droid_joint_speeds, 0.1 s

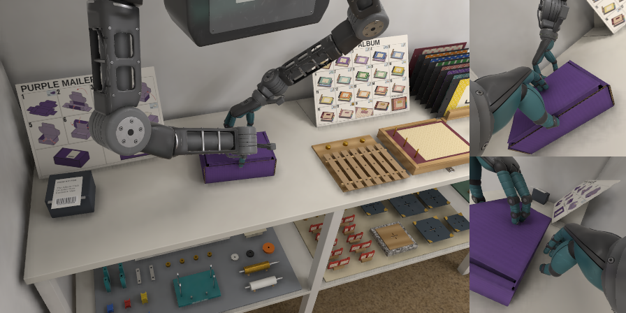R joints 4 45 -68 88 -77 23 98, 204 -115 43, -15 22 -96, 27 95 17, 26, tips 15 27 124, 21 67 126, 4 68 125, -12 68 122. L joints -24 19 -74 90 105 54 -88, 75 -50 82, 19 -8 -98, -92 34 -21, 75, tips 14 -6 125, 20 -94 125, 3 -98 125, -12 -88 122. Torso joints 764. Base. Camera -752 426 908, 66 -36 -66, -46 -89 3

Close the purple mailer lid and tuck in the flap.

[0.00, 0.00, 0.00, 0.00, 0.00, 0.00, 0.00, 0.73, 0.000, 0.000, 0.000, 0.000, 0.000, 0.000, 0.000, 0.000, 0.000, 0.000, 0.000, 0.000, -0.03, 0.05, -0.01, 0.12, 0.00, 0.02, -0.09, 0.37, 0.000, 0.011, -0.005, 0.000, -0.010, -0.005, 0.000, 0.000, 0.000, 0.000, 0.000, 0.000, 0.000, 0.000, 0.000, 0.00]
